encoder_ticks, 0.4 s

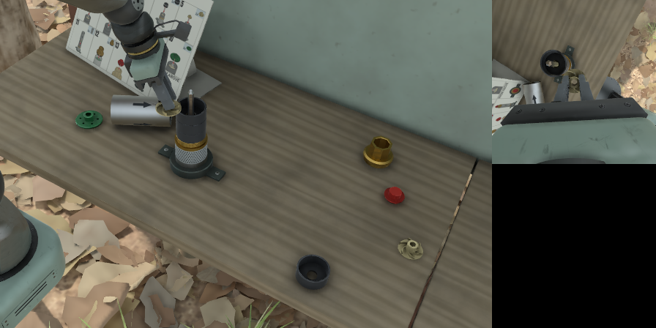R joints 28 2 19 126 -24 43 -111, 428 -125 228, 16 -30 -94, -88 -48 0, 18. Torso joints 539. Base. Camera -306 -671 967, 63 31 -71, 50 -87 6
2372,2069,2268,3480,1772,2535,782,18,539,0,0,2048

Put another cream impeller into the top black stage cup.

2366,2133,2266,3356,1778,2586,724,0,539,0,0,2048
